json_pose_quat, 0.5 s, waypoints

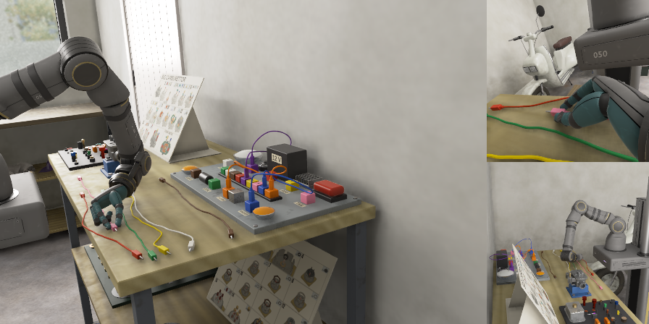R 301 -92 9, -2 -87 -50, -100 2 0, 1, tips 14 29 105, 14 49 107, 5 37 63. Base. Camera 135 -1035 378, 45 85 -26, 88 -48 -6
{"arm": {"position": [0.301, -0.092, 0.009], "rotation": [0.356, 0.607, -0.618, 0.350], "gripper": 0.001, "thumb": [0.014, 0.029, 0.105], "index": [0.014, 0.049, 0.107], "middle": [0.005, 0.037, 0.063]}, "base": [0.000, 0.000, 0.000]}

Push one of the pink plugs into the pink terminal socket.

{"arm": {"position": [0.301, -0.092, 0.008], "rotation": [0.356, 0.610, -0.614, 0.351], "gripper": 0.000, "thumb": [0.014, 0.044, 0.099], "index": [0.016, 0.034, 0.100], "middle": [0.005, 0.037, 0.058]}}
